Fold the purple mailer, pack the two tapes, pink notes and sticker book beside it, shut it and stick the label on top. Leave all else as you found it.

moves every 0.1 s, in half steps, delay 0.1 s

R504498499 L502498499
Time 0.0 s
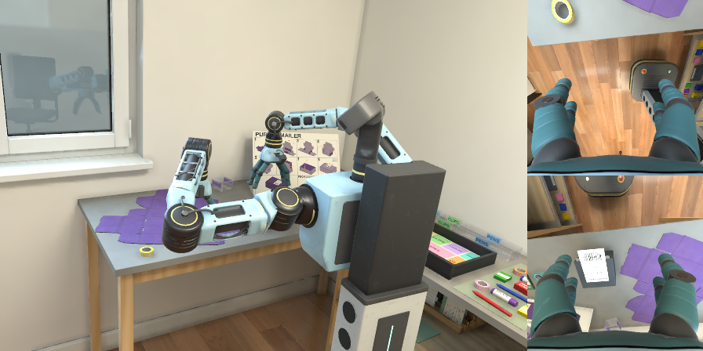C519 R517635637500600500410500456112t519434631i519566631m481566631r481434631e593572623 L461646570500600500590500544112t519566631i519434631m481434631r481566631e464619499

B500502500
B501509502
R500500497 B503518503
L497502497 B504527505
B505534506
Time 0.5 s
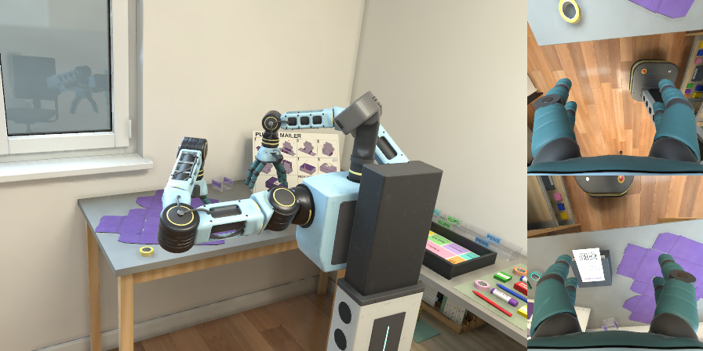C519 R512635635500600500410500456112t519434631i519566631m481566631r481434631e588572621 L457646567500600500590500544112t519566631i519434631m481434631r481566631e461619497

B506541507
R502498499 B507547508
B508552510
B508556510
B508558510
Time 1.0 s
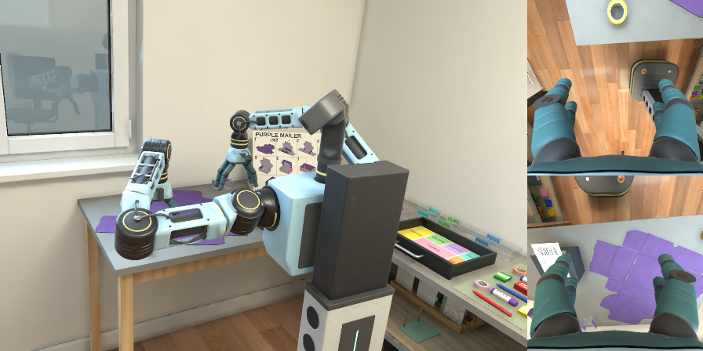C519 R481635623500600500412500452112t519434631i519566631m481566631r481434631e557573612 L428646554500600500588500548112t519566631i519434631m481434631r481566631e434619483

B508559511
B509558511
B509556510
B508553509
B507549509
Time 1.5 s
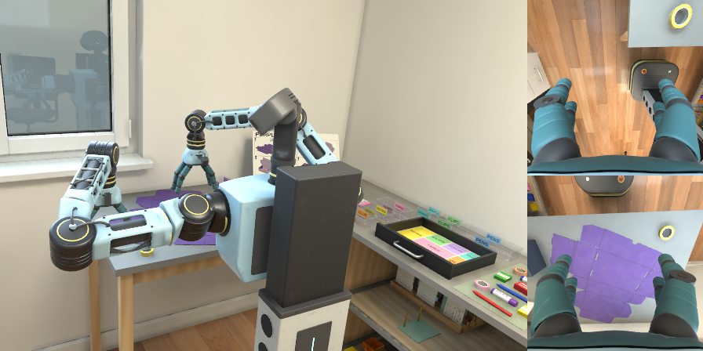C519 R451635610500600500414500449112t519434631i519566631m481566631r481434631e530572603 L400646539500600500586500551112t519566631i519434631m481434631r481566631e411619470

B506544508
B505537507
B504529505
B503521504
B502512502
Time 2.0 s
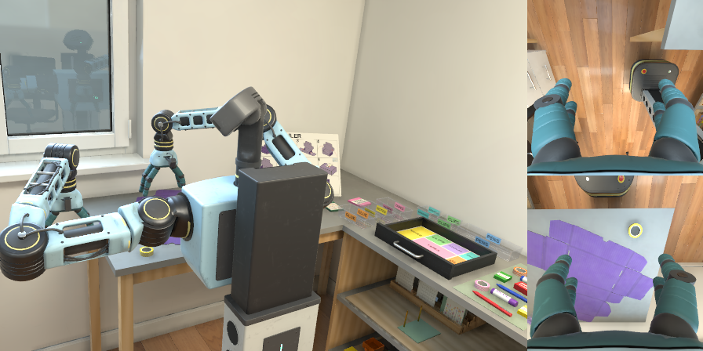C519 R428635600500600500415500447112t519434631i519566631m481566631r481434631e505572594 L380646527500600500585500553112t519566631i519434631m481434631r481566631e390619457

hold
hold
hold
hold
hold
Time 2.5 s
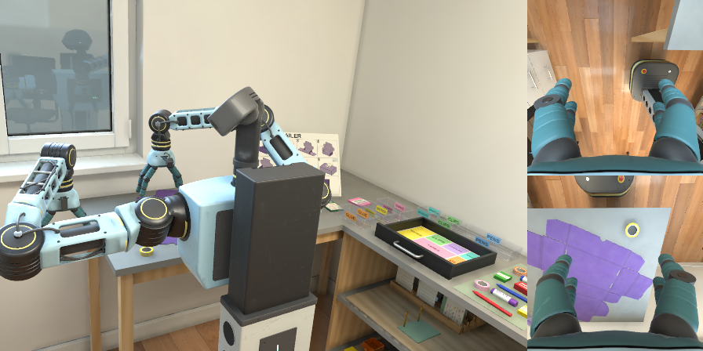C519 R428635600500600500415500447112t519434631i519566631m481566631r481434631e504572593 L380646527500600500585500553112t519566631i519434631m481434631r481566631e389619457

hold
R498504491495496504500
R488516473486488512500
R471530446471476522500e500518521
R453540416456466534500e500528531
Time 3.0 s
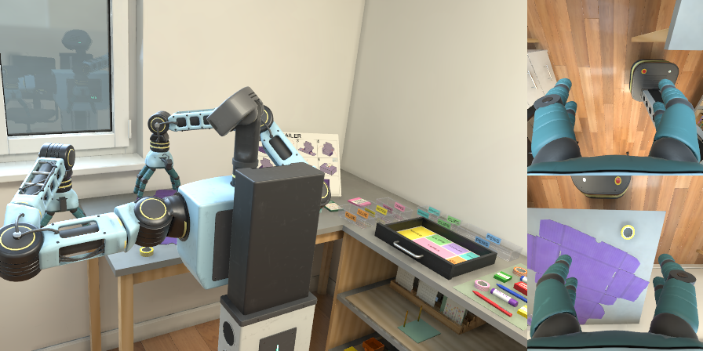C519 R426637597497600496417495444112t519434631i519566631m481566631r481434631e504573594 L379646527500600500585500553112t519566631i519434631m481434631r481566631e389619457

R438536388443458550500e503538541
R427524366434456568500e508550553
R419500354430462585500e513562562
R417470361427476597500e518574568
R417442385431496605500e523586572
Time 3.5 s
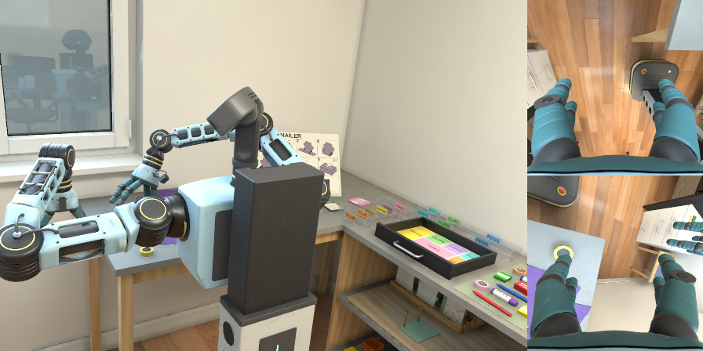C519 R411642571467581451449441437112t519434631i519566631m481566631r481434631e505581602 L379646527500600500585500553112t519566631i519434631m481434631r481566631e389619457

R423422426438522604500e529598572
R434418480449546595500e535610570
R450436534464568575500e541620565
R473470580479582549500e547626557
R500512607494586521500e551626546
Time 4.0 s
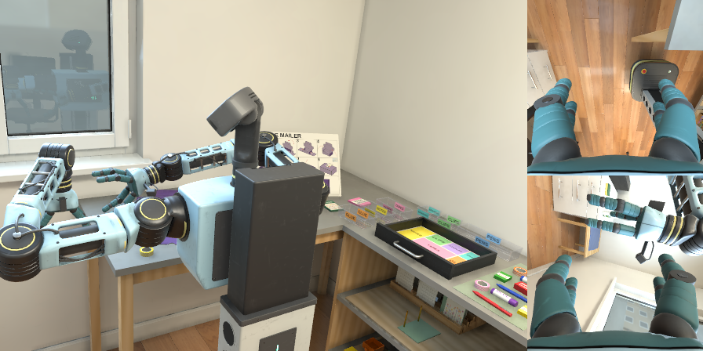C519 R395627561419522445493404472112t519434631i519566631m481566631r481434631e510599616 L379646527500600500585500553112t519566631i519434631m481434631r481566631e389619457

R532564616507582489500e554626533
R563606604515568462500e556620523
R589626582521550444500e556608513
R609634555523530434500e551596504
R615624531522512432500e551580502
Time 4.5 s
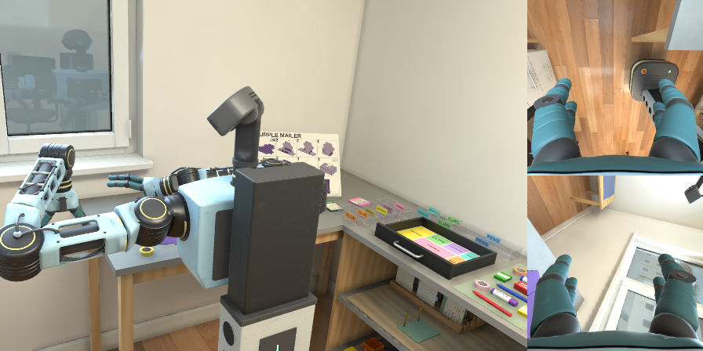C519 R403642583407535492468409474112t519434631i519566631m481566631r481434631e521623623 L379646527500600500585500553112t519566631i519434631m481434631r481566631e389619457

R614608514520500436500e541564497
R601586502515492446500e532550494
R580560496511490460500e525534495
R553538495507492474500e516522497
hold
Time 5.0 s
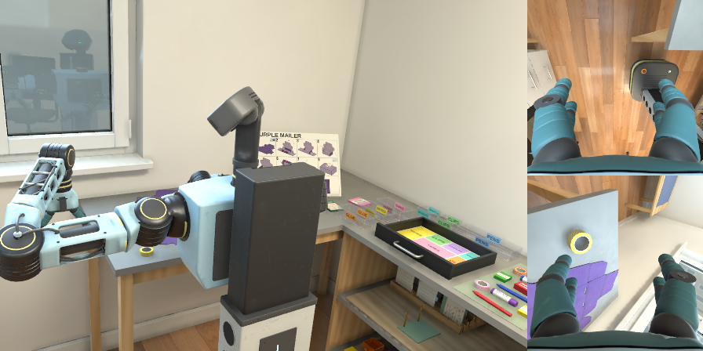C519 R423661586426567498438431464112t519434631i519566631m481566631r481434631e530636623 L379646527500600500585500553112t519566631i519434631m481434631r481566631e389619457

hold
R506500500500500497500
hold
hold
hold
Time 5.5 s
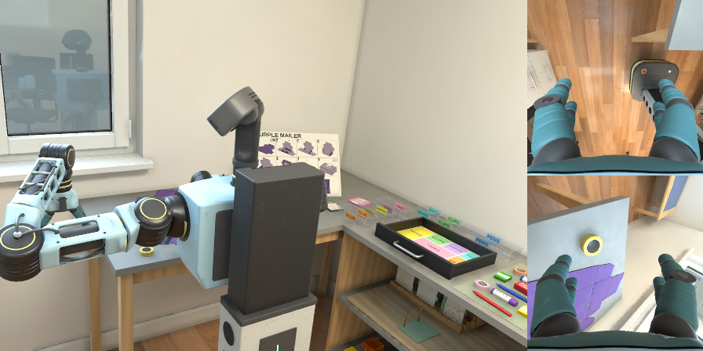C519 R425663586429571498435434462112t519434631i519566631m481566631r481434631e531637623 L379646527500600500585500553112t519566631i519434631m481434631r481566631e389619457

hold
hold
R504498499
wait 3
R502504499501500492500t500505500i500495500m500495500r500505500
R499510498500500484500
R496514498501500476500t500505500
R493516498499500474500t500504500i500496500m500496500r500504500
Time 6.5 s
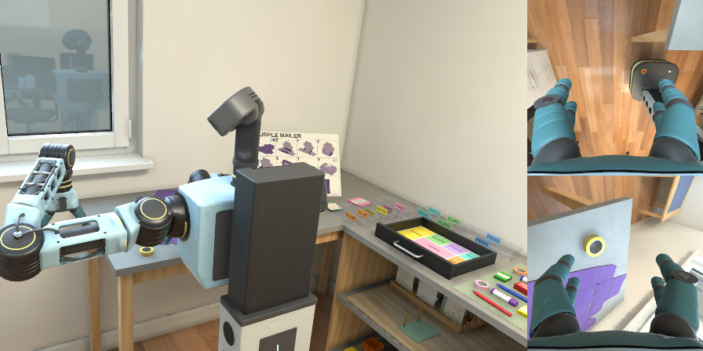C519 R425664586433574498432437462107t519438631i519562631m481562631r481438631e529636623 L379646527500600500585500553112t519566631i519434631m481434631r481566631e389619457

R494516500501500473500t500505500i500496500m500496500r500504500
R494516500501500473500i500496500m500496500r500504500
R496516498501500473500t500504500i500496500m500496500r500504500
R494516500501500473500t500504500i500496500m500496500r500504500
R494518500501500473500t500504500i500496500m500496500r500504500
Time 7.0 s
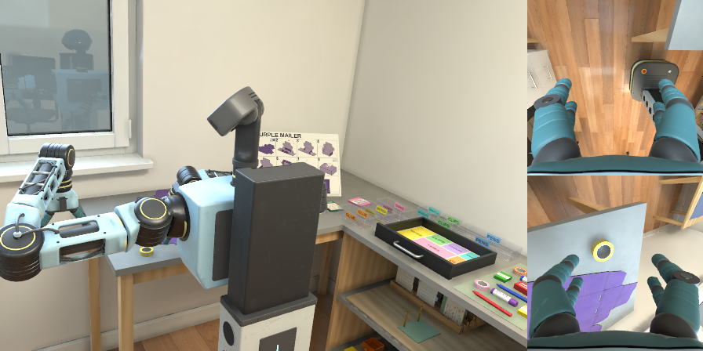C519 R424668586450587498420454462094t519445631i519556631m481556631r481444631e519632621 L379646527500600500585500553112t519566631i519434631m481434631r481566631e389619457

R494518500501500473500t500504500i500496500m500496500r500504500
R494516500499500474500t500504500i500496500m500496500r500504500
R494516500499500474500t500504500i500496500m500496500r500504500
R494516500501500473500t500504500i500496500m500496500r500504500
R493516498502500475500t500504500i500496500m500496500r500504500
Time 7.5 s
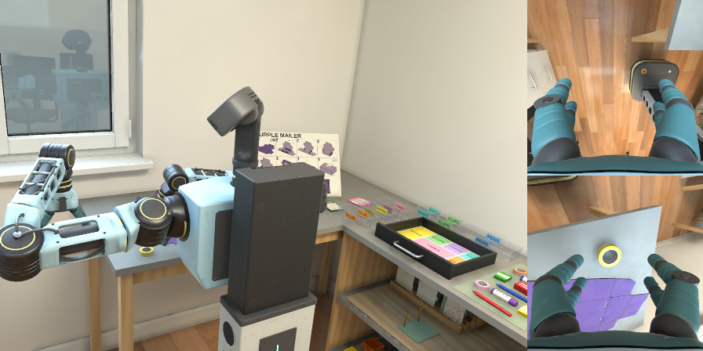C519 R423672586466594498413468462084t519451631i519551631m481551631r481449631e512631618 L379646527500600500585500553112t519566631i519434631m481434631r481566631e389619457

R493516498502500475500t500504500i500496500m500496500r500504500
R495518497501502476500t500504500i500496500m500496500r500504500
R496518498501502473500t500504500i500496500m500496500r500504500
R494518500501500473500t500505500i500496500m500496500r500504500
R494516500501500473500t500505500i500496500m500496500r500504500
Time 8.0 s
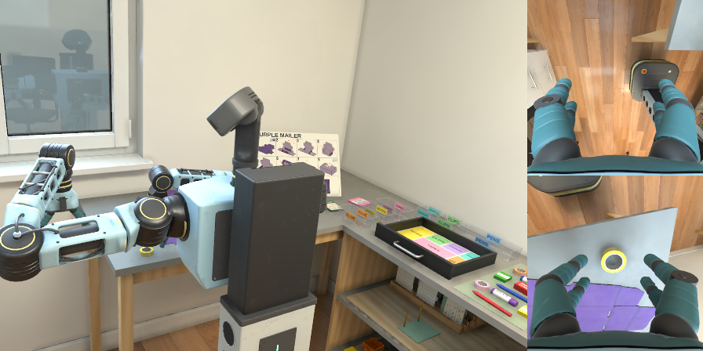C519 R421676586485599499409485462073t519456631i519546631m481546631r481454631e503629612 L379646527500600500585500553112t519566631i519434631m481434631r481566631e389619457

R494520500501500476500t500505500i500496500m500496500r500504500
R496534498500500482500t500505500i500496500m500496500r500504500
R499546498500500487500t500505500i500496500m500496500r500504500
R500538500t500505500i500496500m500496500r500504500
Rt500505500i500495500m500495500r500505500
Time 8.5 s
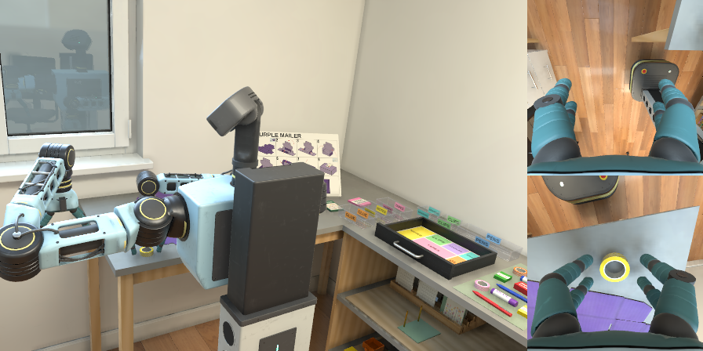C519 R420683586500600499408499462060t519464631i519541631m481541631r481459631e495629605 L379646527500600500585500553112t519566631i519434631m481434631r481566631e389619457

Rt500505500m500495500r500505500
Rt500505500i500495500m500495500r500505500
Rt500505500i500495500m500495500r500505500
Rt500505500i500495500m500495500r500505500
R502500499t500505500i500495500m500495500r500505500
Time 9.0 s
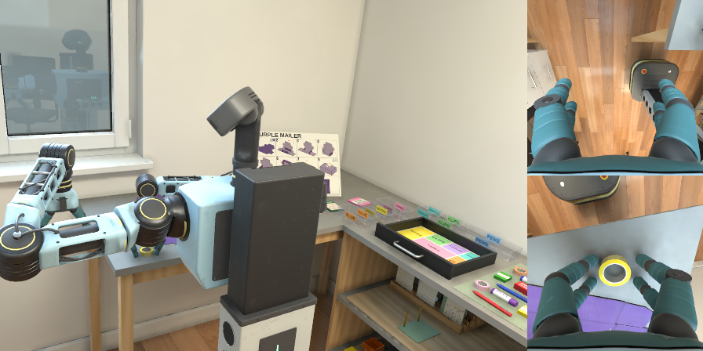C519 R420684586500600499408500462047t519471631i519534631m481534631r481465631e495630604 L379646527500600500585500553112t519566631i519434631m481434631r481566631e389619457

Rt500506500i500495500m500495500r500505500
Rt500506500i500495500m500495500r500505500
Rt500506500i500495500m500495500r500505500
Rt500506500i500494500m500494500r500505500
Rt500506500i500494500m500494500r500506500
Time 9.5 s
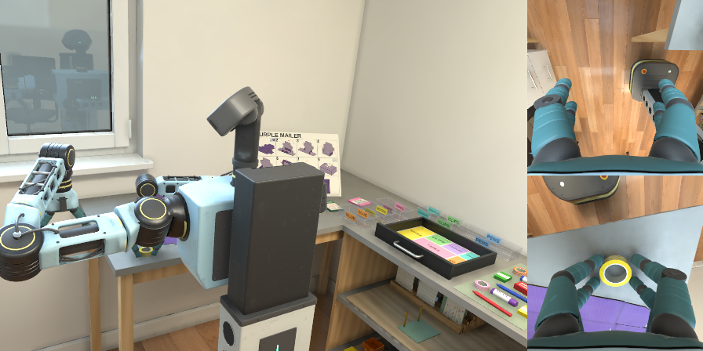C519 R420684586500600499408500462033t519479631i519528631m481528631r481470631e495630604 L379646527500600500585500553112t519566631i519434631m481434631r481566631e389619457

Rt500506500i500494500m500494500r500506500
Rt500501500i500494500m500499500r500506500
Ri500494500r500506500
Ri500499499r500506499
R510486502500498500500r500506499
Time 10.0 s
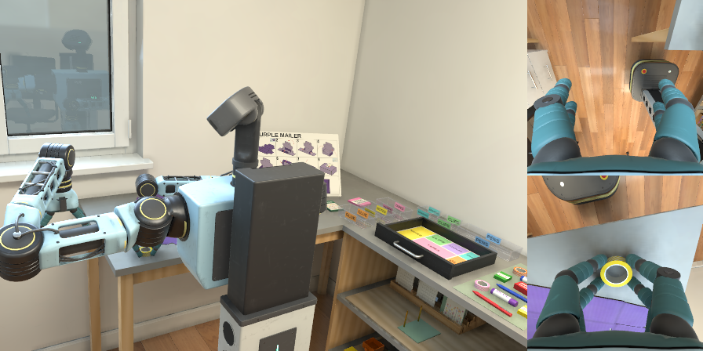C519 R420684586500600499408500462023t519482632i519522632m481525632r481477631e495630604 L379646527500600500585500553112t519566631i519434631m481434631r481566631e389619457

R522458510500496500500t500502499i500497499m500497499r500502499
R552444527500490500500t500508498i500487497m500488497r500509498e544476547
R592454551500482500500t500512496i500480494m500481494r500515495
R627470568500474500500t500513495i500479492m500479493r500519493
R649480579502468499500t500513495i500480492m500478492r500521492
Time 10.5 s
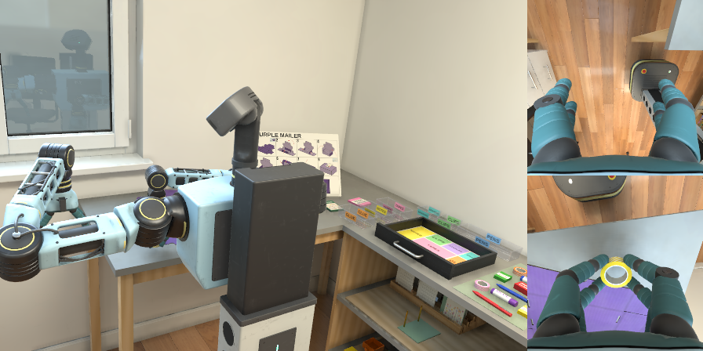C519 R432677593499600500411499454014t519486630i519517630m481523631r481479631e506627615 L379646527500600500585500553112t519566631i519434631m481434631r481566631e389619457

R659478578502466499500t499512494i500480491m500477491r500523490
R659474575500466497500e655490558
R661470571500466497500e661484543
R661466571500466497500t499509496e662480526
R661464568500466497500e664480509
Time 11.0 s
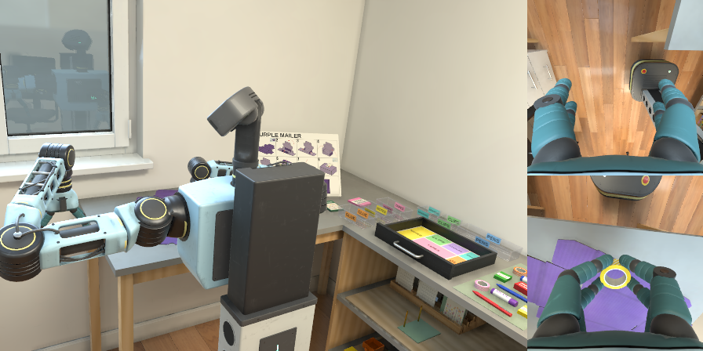C519 R464671609498600500425499434006t520490628i519513629m481522631r481478631e538626627 L379646527500600500585500553112t519566631i519434631m481434631r481566631e389619457

R661462568499464496500e661476493
R660460567499464496500e661470477
R660458567500462497500
R660456567500462497500t499507497i500485493
R660456567500460497500
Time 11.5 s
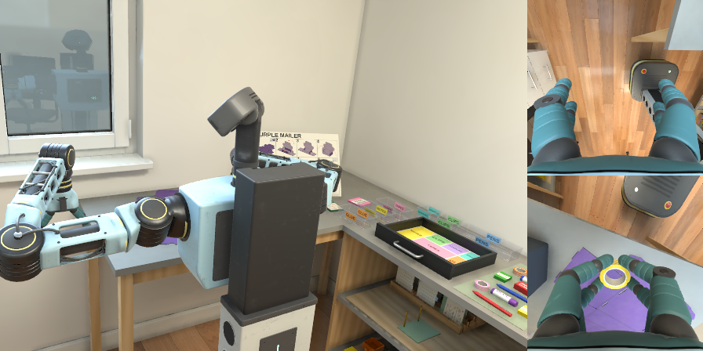C519 R492664622499600500442499419003t520492628i519511628m481522631r481478631e566621625 L379646527500600500585500553112t519566631i519434631m481434631r481566631e389619457

R661460568500460497500
R661464571500458497500
R659472575500456497500
R656480581500452497500
R651494587502448499500
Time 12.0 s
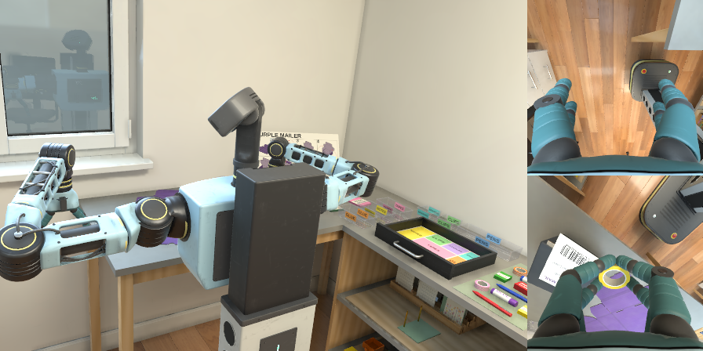C519 R527657639499600500472499404000t520494627i519509627m481522631r481477631e595616606 L379646527500600500585500553112t519566631i519434631m481434631r481566631e389619457

R643514596502444499500
R629540604502446499500
R610568609502450499500
R584594610502460499500
R556612602503474497500
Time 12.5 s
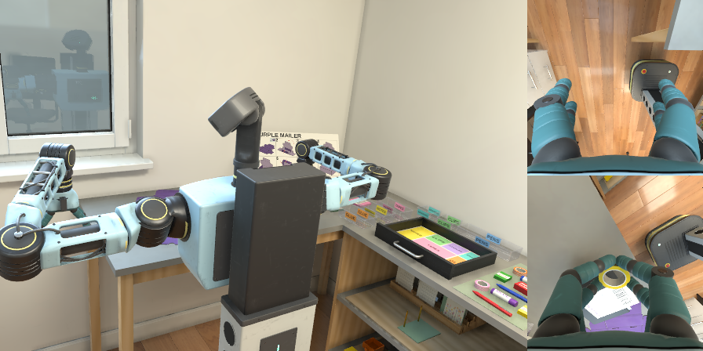C519 R550663658499600499504499400000t520494627i519508627m481522631r481477631e600615600 L379646527500600500585500553112t519566631i519434631m481434631r481566631e389619457

R536612580
R520600549
R511572522
R505542509
hold
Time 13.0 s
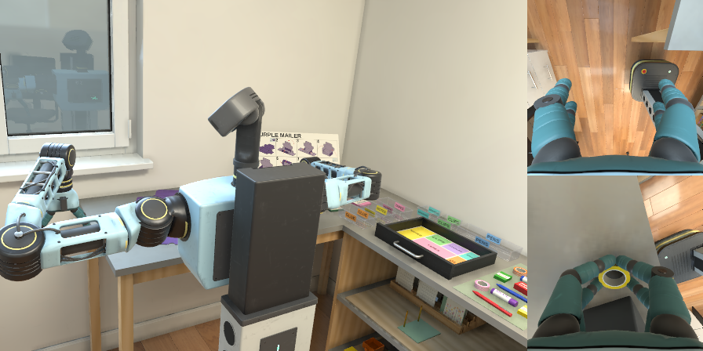C519 R556683671500600499513499401000t520494627i519508627m481522631r481477631e596619606 L379646527500600500585500553112t519566631i519434631m481434631r481566631e389619457

hold
hold
hold
Rt499499501i500494498m500482494r500521493
Rt499479506i500515505m500502501r500500501
Rt499463507i500540506m500527502r500474502
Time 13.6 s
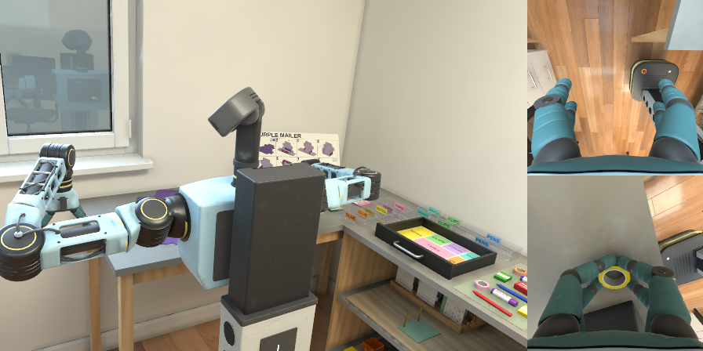C519 R556684671500600500513500401000t520493627i519509627m481522631r481476631e595619606 L379646527500600500585500553112t519566631i519434631m481434631r481566631e389619457

Rt499457504i500546503m500535500r500466500
Rt499463498i500542498m500538497r500461497
Rt499472495i500533495m500523496r500478496
Rt499488498i500523494m500508498r500492498
Rt500498500i500505499
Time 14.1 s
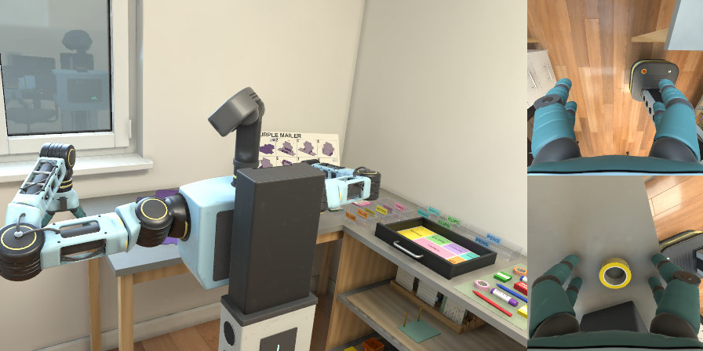C519 R556685671500600500513500401103t518440630i519560630m481560630r481440631e595619606 L379646527500600500585500553112t519566631i519434631m481434631r481566631e389619457

Ri500496501m500498501r500502501
hold
R502478499i500495502
R502442499i500497501
R496406508504500502500
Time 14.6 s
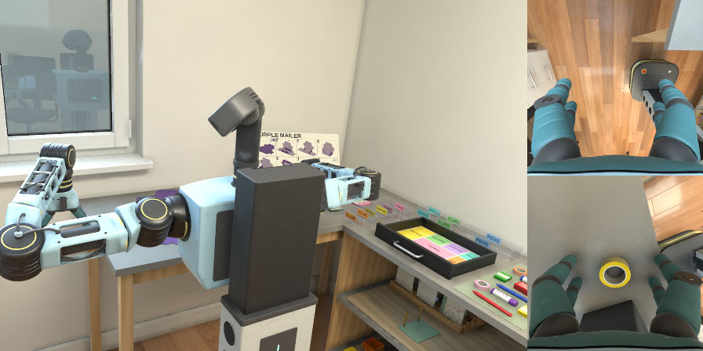C519 R556683671500600500513500401102t519441631i519560631m481558631r481442631e595619606 L379646527500600500585500553112t519566631i519434631m481434631r481566631e389619457

R486382524511500501500
R464382541518500503500e479488525
R429396549523500502500e462492542
R396418550523500502500e446492553
R372436547523500502500
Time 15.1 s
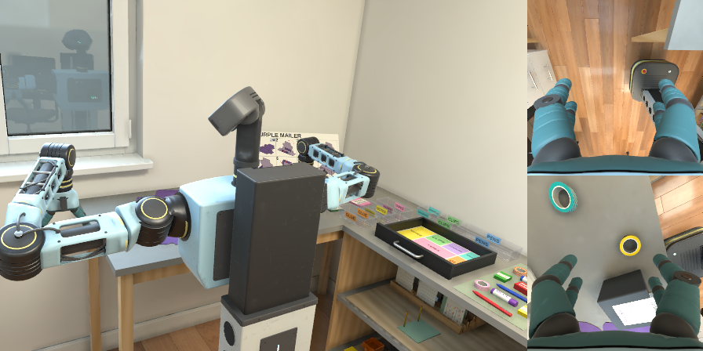C519 R549661678498599510513510401101t519441631i519559631m481558631r481442631e593617609 L380646527500600500585500553112t519566631i519434631m481434631r481566631e389619457

R359454540523500502500
R352468535521500503500
R348482528521500503500
R346492522521500503500
R346506512521498503500
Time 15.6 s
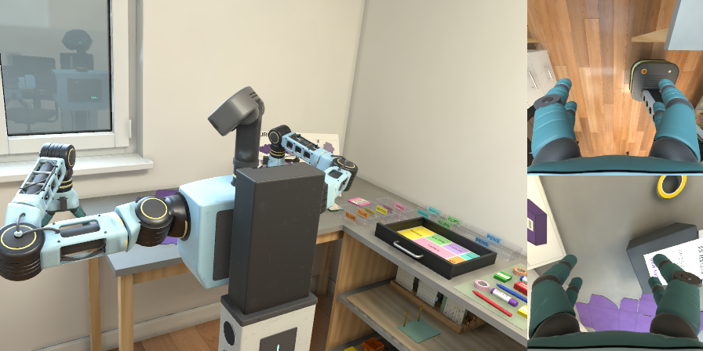C519 R519654686497597524512524404101t519441631i519558631m481558631r481442631e577617620 L379646527500600500585500553112t519566631i519434631m481434631r481566631e389619457

R346520503524498504500
R358542489524500504500
R379566468521500503500e443524513
R413570461517500504500
R450550469
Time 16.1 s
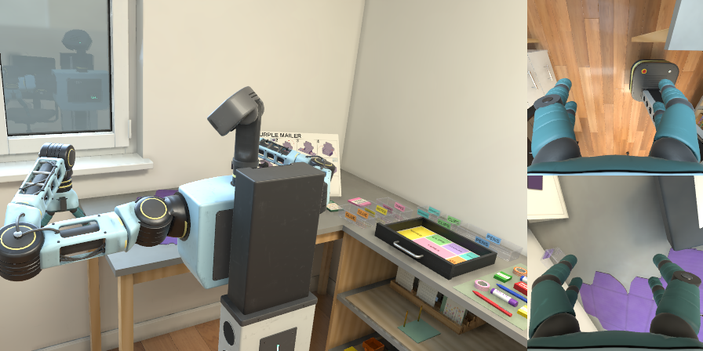C519 R490661685496592538512539409101t519441631i519558631m481558631r481442631e559620626 L379646527500600500585500553112t519566631i519434631m481434631r481566631e389619457

hold
hold
hold
hold
L502500509t500494500i500506500m500506500r500494500
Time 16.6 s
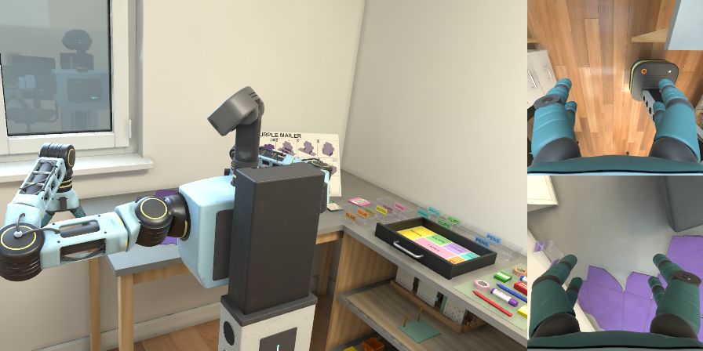C519 R486665682495591541511542410101t519441631i519558631m481558631r481442631e558622627 L379646527500600500585500553112t519566631i519434631m481434631r481566631e389619456

L501500517t500488500i500512500m500512500r500488500
L500500516t500488500i500512500m500512500r500488500
Lt500489500i500511500m500511500r500489500
Lt500489500i500511500m500511500r500489500
Lt500489500i500511500m500511500r500489500
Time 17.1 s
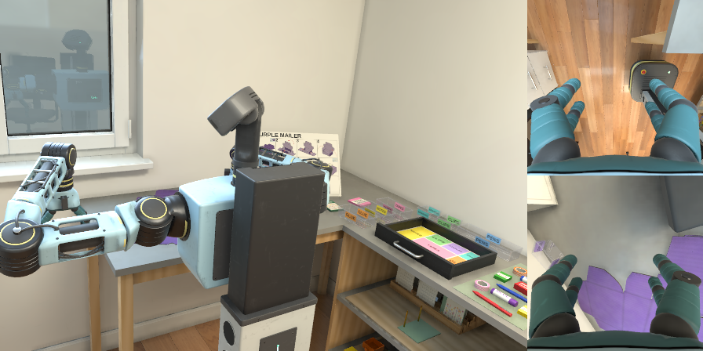C519 R486665682495591541512541410101t519441631i519558631m481558631r481442631e558622627 L379646529500600500585500553088t519552631i519447631m481447631r481553631e388618458

Lt500489500i500511500m500511500r500489500
L503498500t500489500i500511500m500511500r500489500
Lt500489500i500511500m500511500r500489500
L500500500500504500500t500489500i500511500m500511500r500489500
L497502503503510500500t500495500i500511500m500511500r500489500
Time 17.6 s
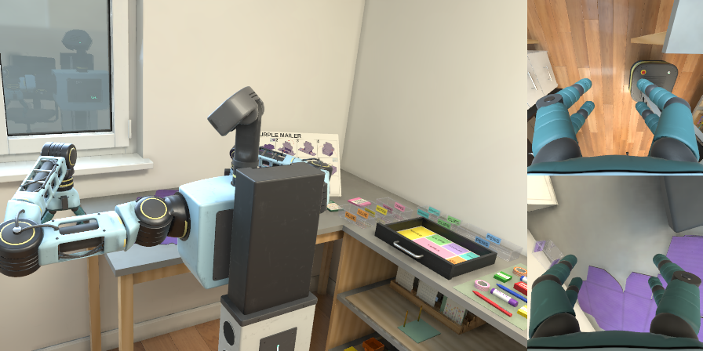C519 R486665682495591541511541410101t519441631i519558631m481558631r481442631e558622627 L379646529500600500585500553056t519535631i519463631m481463631r481537632e388618458

L492506506507518499500t500495500i500505500m500505500r500495500e501510502
L488508510510526499500i500505500m500505500r500495500e503518500
L483512514513536500500t500494499i500506499m500506499r500494499e501522502
L478516521517546501500t500498500i500503500m500503500r500497500e501524504
L475520526520556502500e501528502
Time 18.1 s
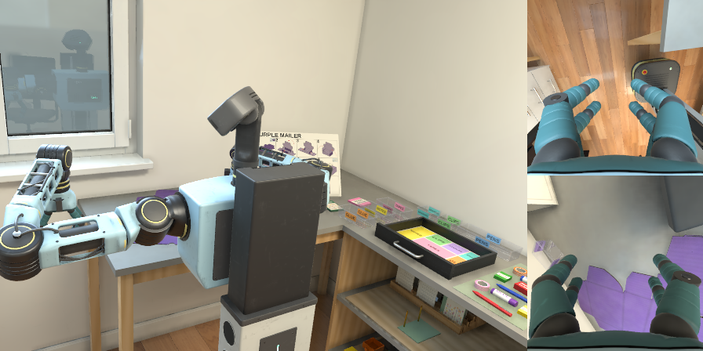C519 R486665682494591541512541410101t519441631i519558631m481558631r481442631e558622627 L377648532501600505592497538039t519527631i519472631m481472631r481528631e388620458

L471524534522566505500r500501500e499532508
L471526543526576509500t500501500e499538511
L471528553529584512500e497542518
L475530563531592518500e495544525
L479530575532600526500e491546533
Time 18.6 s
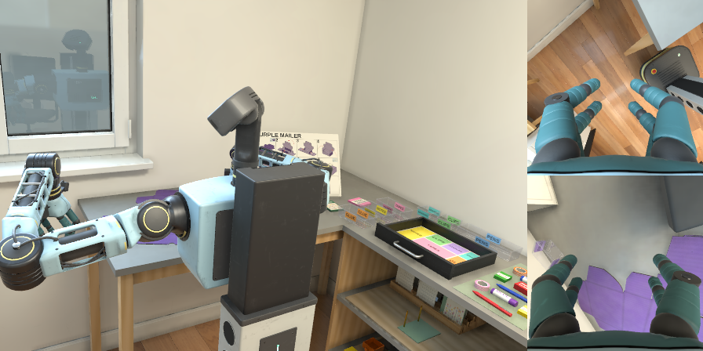C519 R486665682494591541512542410101t519441631i519558631m481558631r481442631e558622627 L370653540503598521599499488039t519528631i519472631m481472631r481528631e388627460

L484530587533606533500e489546543
L488526598532612538500e486542551
L495520609533616546500e483536561
L501512617531620552500e481528568
L509506623529620559500e479520575
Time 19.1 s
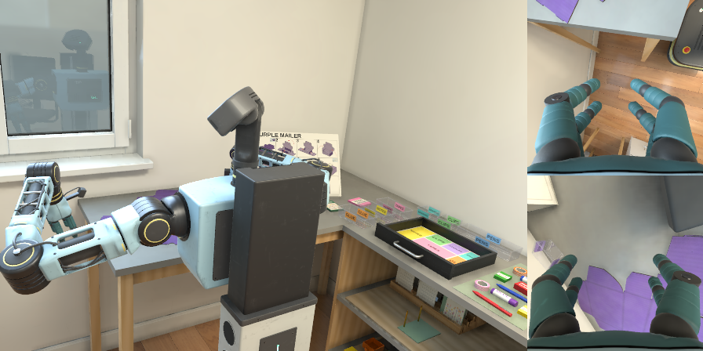C519 R486665682495591541512542410101t519441631i519558631m481558631r481442631e558622627 L367659560504592539560529425039t519528631i519472631m481472631r481528631e385635468

L515498623527620566500e479510578
L518490621523616572500e479498578
L518484615519612576500e479486575
L519478607515606577500e481476571
L518476597512598576500e483468564
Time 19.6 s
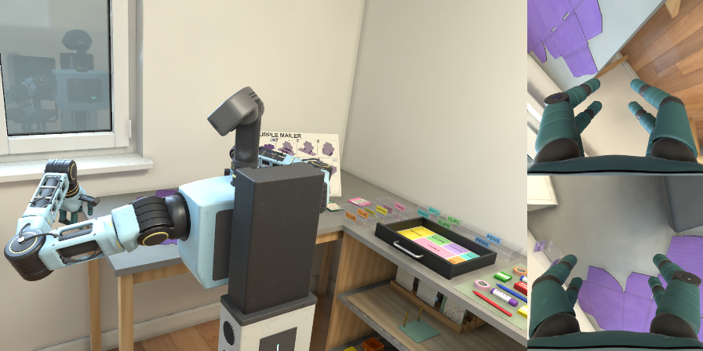C519 R486665682495591541511542410101t519441631i519558631m481558631r481442631e558622627 L369658585499586551469548418039t519528631i519472631m481472631r481528631e381637484

L515474587509590573500e486466558
L512472573507580570500e489464549
L509474560504568564500e492468543
L505474550502556556500e494470536
L504478539502546546500e496474529
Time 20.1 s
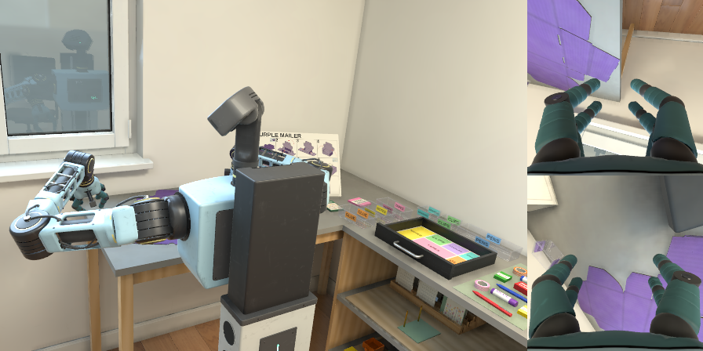C519 R486665682495591541511541410101t519441631i519558631m481558631r481442631e558622627 L371653602490581557412519457039t519528631i519472631m481472631r481528631e378630496

L502482527500534534500e497478521
L502488514499522524500
L501494507
hold
hold
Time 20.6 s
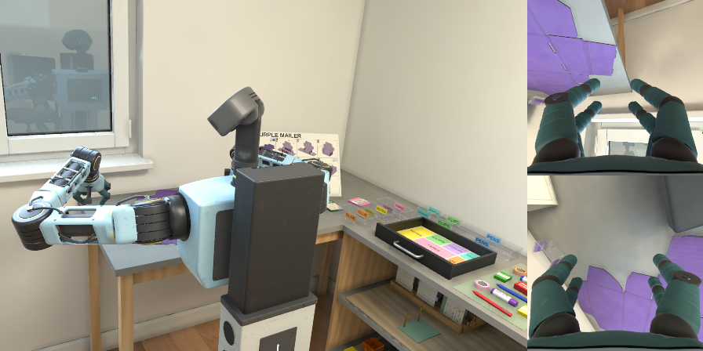C519 R486665682494591541511541410101t519441631i519558631m481558631r481442631e558622627 L371651607485579559403500475039t519528631i519472631m481472631r481528631e377626499

L502498499
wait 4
L503498497
hold
hold
hold
R500500500 L503514544506504500500
R501502502 L505532590508506501500
R500504503 L506548625511508501500
R501506504 L506554638513508503500
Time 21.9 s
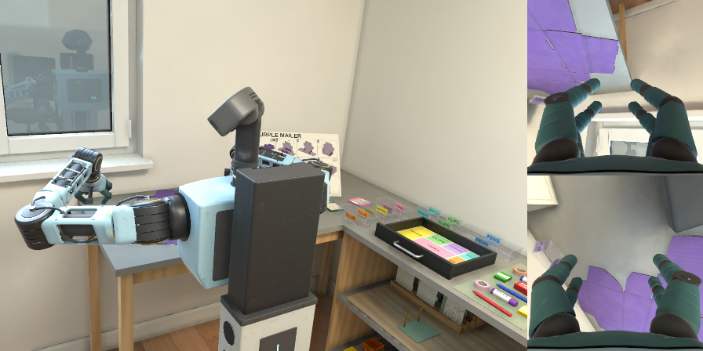C519 R486665682494591541511542410101t519441631i519558631m481558631r481442631e558622627 L371652612486578561403501477039t519528631i519472631m481472631r481528631e378628504

R501504502 L509554641514508504500
R502504499 L509552641514508504500
R502504499 L507552640515508506500
R501508502499500498500 L506556635514508504500
R500532503 L508572606511506504500
